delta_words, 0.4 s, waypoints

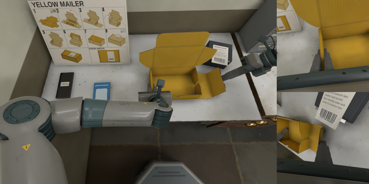R 388 581 305, -54 84 -2, 84 54 3, 0. L 54 608 281, -3 71 71, 100 0 4, 9. Base. Camera 636, -1 92 38, 100 1 0

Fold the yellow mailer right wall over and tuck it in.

R left 58 up 29 near 2 tipleft 10 open 20 L down 4 tipaway 0 close 9 B500500500
